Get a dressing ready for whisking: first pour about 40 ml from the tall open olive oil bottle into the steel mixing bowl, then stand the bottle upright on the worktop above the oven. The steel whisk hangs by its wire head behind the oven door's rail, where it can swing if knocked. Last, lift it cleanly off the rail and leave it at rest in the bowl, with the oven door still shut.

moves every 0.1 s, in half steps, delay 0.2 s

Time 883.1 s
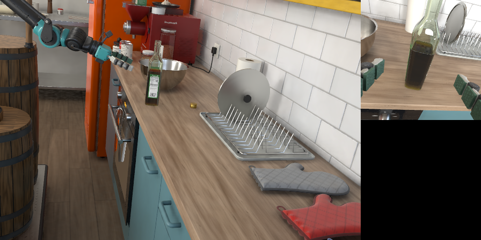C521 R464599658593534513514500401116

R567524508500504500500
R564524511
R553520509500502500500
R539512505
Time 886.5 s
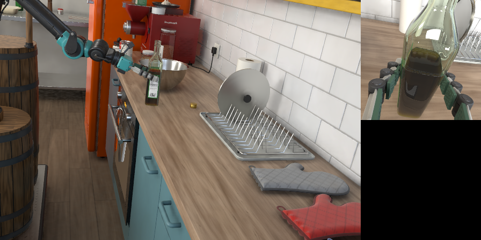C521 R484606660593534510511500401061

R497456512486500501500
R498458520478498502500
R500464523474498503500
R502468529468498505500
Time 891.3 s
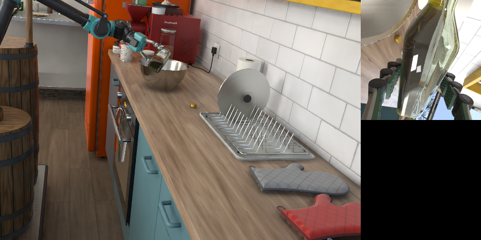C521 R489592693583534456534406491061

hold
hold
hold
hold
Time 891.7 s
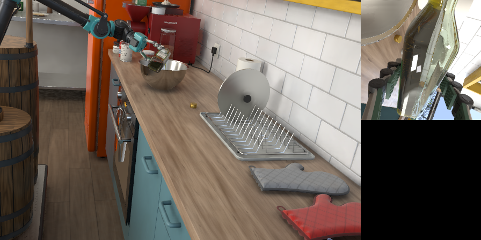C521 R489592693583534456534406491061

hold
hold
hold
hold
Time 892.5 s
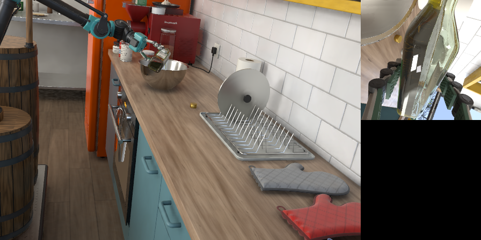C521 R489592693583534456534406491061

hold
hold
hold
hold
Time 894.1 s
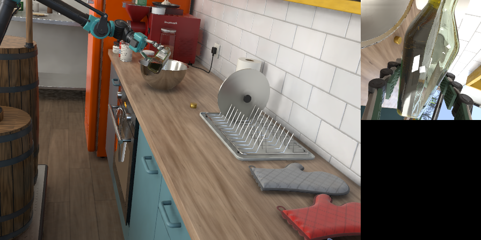C521 R489592692583535456530406482061

R509496495531502491500
R523496490538496496500
R530498487544490498500
R533498487549488497500
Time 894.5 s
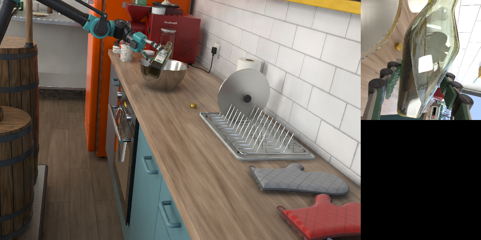C521 R490593692584538461522411460061

R532496485549488497500
R532496485549488497500
R535496486550490496500
R535496486550490496500
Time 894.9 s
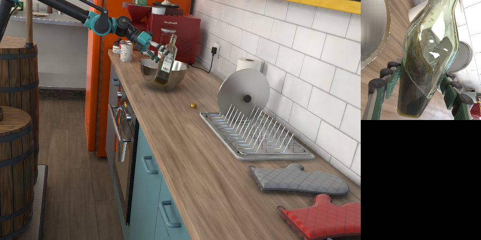C521 R498593689587547485526431432061

R535494486550488496500
R533494484550488496500
R533498484549488497500
R533502484548490496500
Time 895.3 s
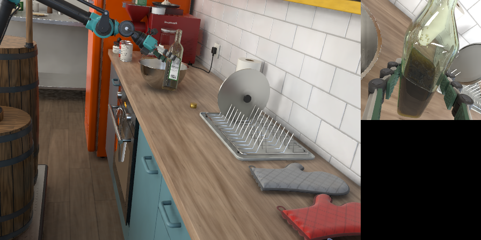C521 R506594687588546511531462413061

R527508486543492497500
R521518488533492497500
R512528493520494497500
R505536496509498498500
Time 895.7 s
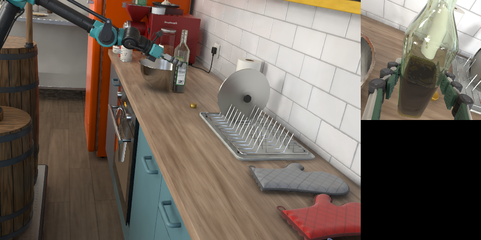C521 R514597683587536534538495408061

R499534498503500500500
R497528500
R497516500
hold
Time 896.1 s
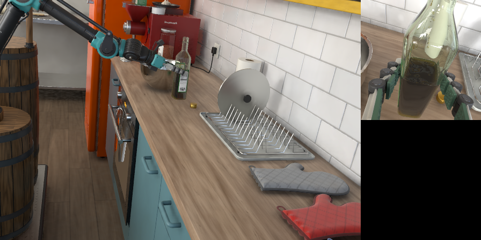C521 R515605683586535537539499408061

hold
hold
R497494502502500499500
R498496501502500499527
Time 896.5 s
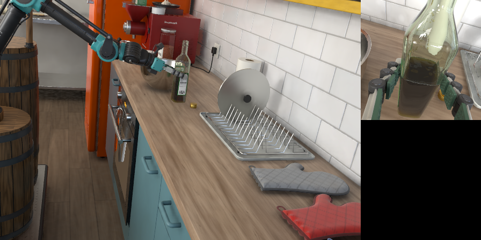C521 R515606683586535536539499408061

R497496500
hold
hold
hold
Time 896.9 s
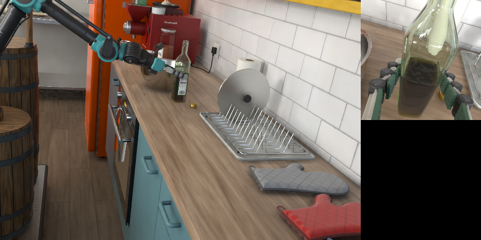C521 R515606683586534537539500408064

hold
hold
hold
hold
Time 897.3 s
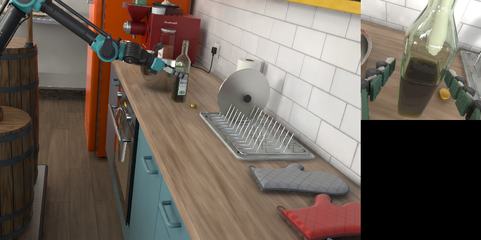C521 R515606683586534537539500408088

hold
hold
hold
R481490495
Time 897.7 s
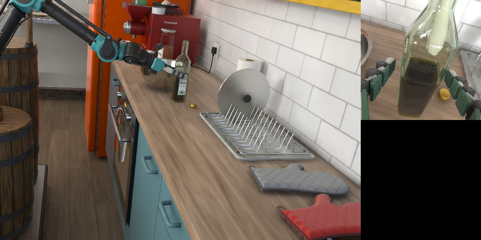C521 R515606683586534537539500408088

R460482485
R437472475
R421468470
R405474470501500502500
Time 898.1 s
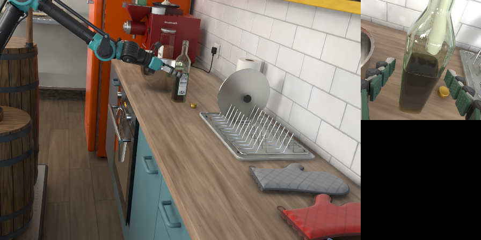C521 R507603680587534537539500408088

R398484473500502503500
R390508489498502507500
R386530503496502508500
R385546512496502511500
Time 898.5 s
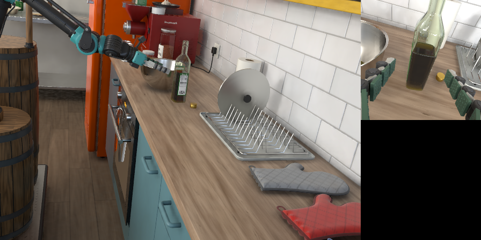C521 R489600675586535536538500408088

R387556517495504514500
R390564522495504514500
R394568530495502514500
R402572536495504517500
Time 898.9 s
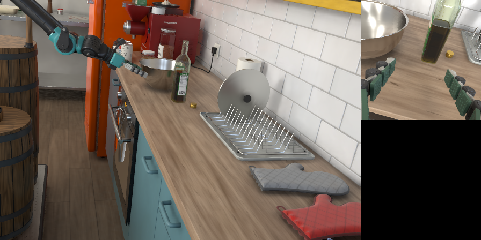C521 R464611677584543533536501407088

R409576543494504518500
R421580552492504519500
R432584559493504521500
R444586564493504521500
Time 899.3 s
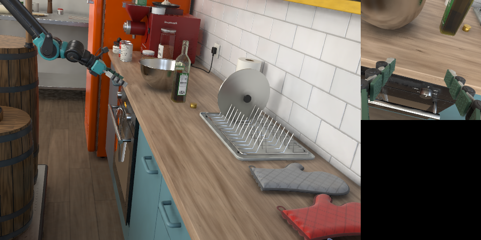C521 R442630687579554528533501405088

R452586565493504521500
R459582565493504521500
R464574558495504519500
R473556547497502515500
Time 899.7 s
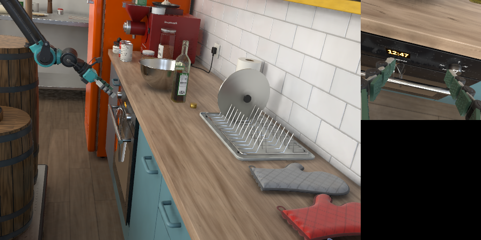C521 R432647699573564522529500404088

R479536532496500511500
R488516517498500507500
hold
R500498500
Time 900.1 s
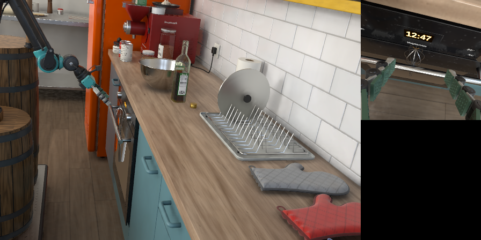C521 R427658707568571519527499404088

hold
hold
hold
R498498501
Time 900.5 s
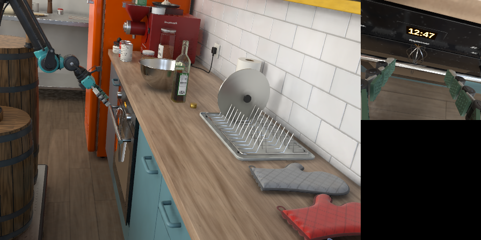C521 R427658708567572519527500404088

hold
hold
R500498500
hold
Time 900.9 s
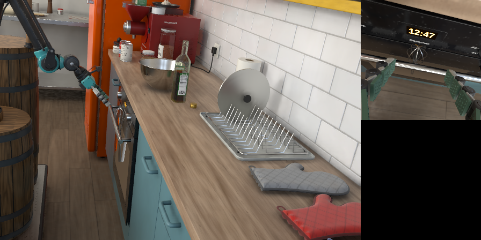C521 R427658708567572519527500404088

R498498501
R504506505500500500488
R516518510
R529532518
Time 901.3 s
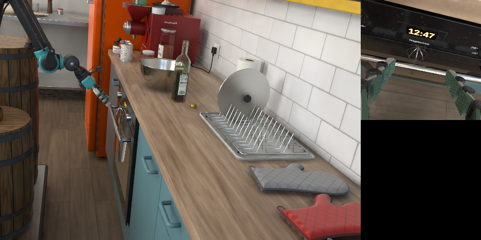C521 R427658708567572519527500404088

R537542522
R544548521
R546550517
R541544514
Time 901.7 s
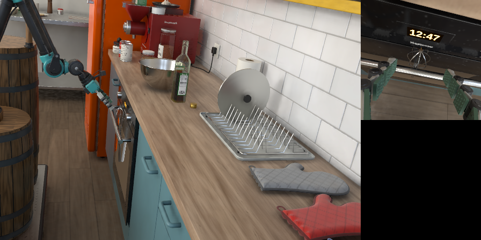C521 R434666712567572519527500404076

R533534510
R519520505
R507506502
hold
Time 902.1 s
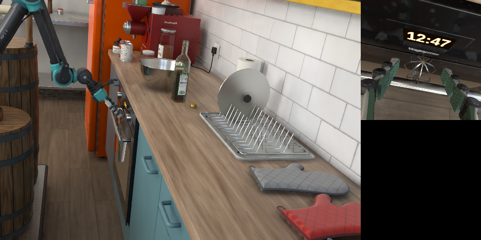C521 R443676714567572519527500404076

hold
R498498501500500500460
R498498501500500500460
R499498498500500500460
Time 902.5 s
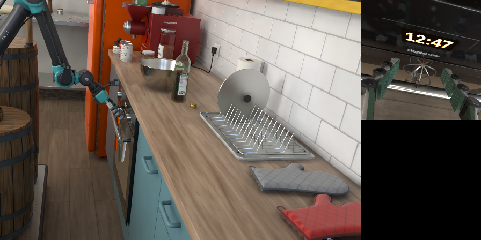C521 R443676714567572519527500404076

R499496498500500500460
R498496501500500500460
R498498501500500500460
R498498501500500500490
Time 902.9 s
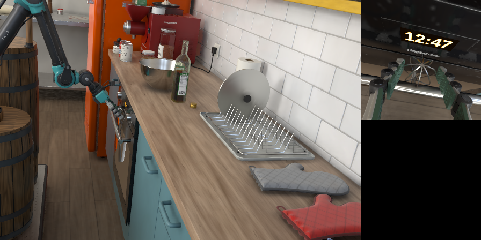C521 R444676714567572519527500404048

R498498501500500500490
R498498501500500500490
hold
hold
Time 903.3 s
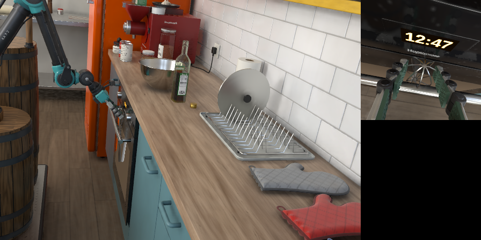C521 R444676714567572519527500404047

hold
hold
R494482499
R492462499500498497500
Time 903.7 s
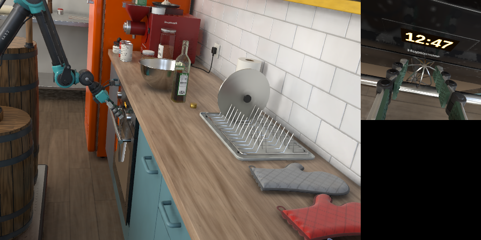C521 R444676714567572519527500404047

R488442497
R486430495502500496500
R483424495502500496500
R485422497501500494500
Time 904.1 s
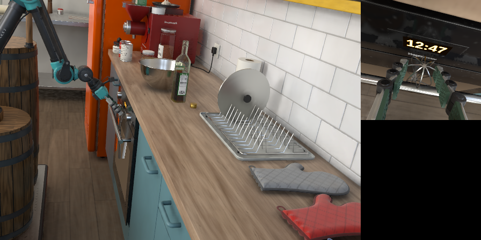C521 R441666714567572519528500404047

R488416497501500494500
R489410499501500494500
R492398499
R496388498
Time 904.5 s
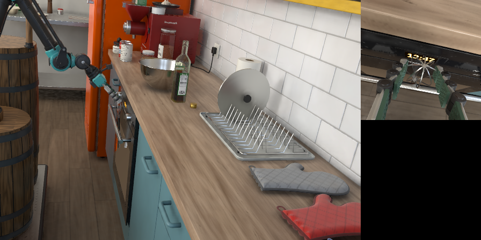C521 R439650713569570520528500404047

R499384498
R497382500
R494382499
R491386495
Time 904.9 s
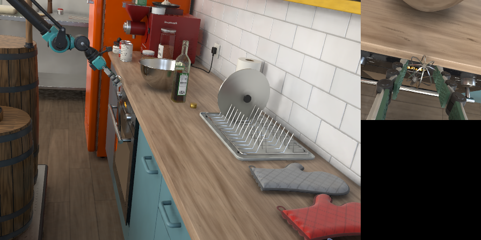C521 R438627713569570520528500404047

R482394481493494501500
R479406466482486506500
R491432449467478513500
R509458437455472517500
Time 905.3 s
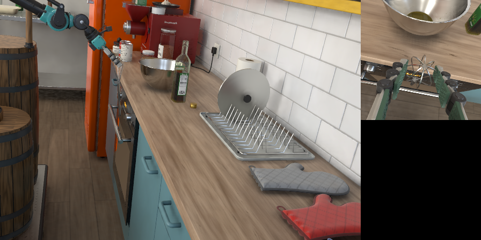C521 R435601709566573519533495406047

R519472434450468521500
R523476432449468522500
R525480432447468523500
R531484433447466523500
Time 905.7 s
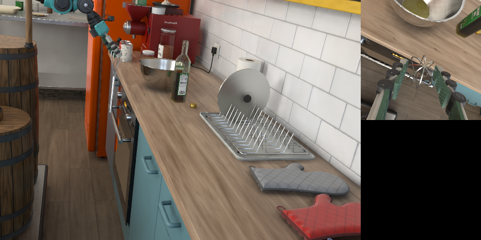C521 R437595697553584507552474419047

R539494434449466522500
R548506435449468522500
R559518436449468522500
R570530437449468522500
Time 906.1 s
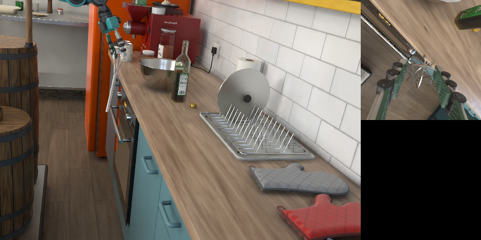C521 R444593683539591486575460448047

R581542442449468522500
R587552445450470521500
R589558448455472520500
R590562453458472518500
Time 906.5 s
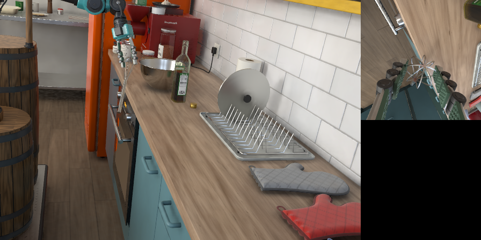C521 R460600670530587461590461483047

R590564455460472516500
R586564458462474517500
R571562465468480515500
R553560474475484510500
